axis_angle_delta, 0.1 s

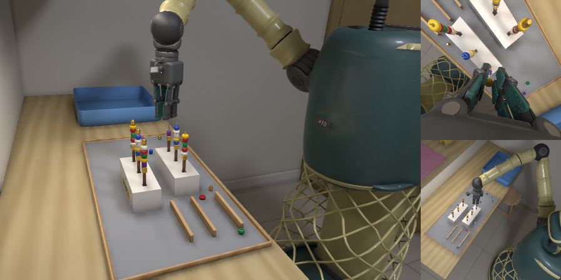R 651 -188 196, 0 0 -100, 44 -90 0, 16. Camera 1023 678 499, -48 -79 -38, -87 50 6

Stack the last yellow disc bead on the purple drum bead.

position: 0.0 0.0 -0.4; gripper: 0.0
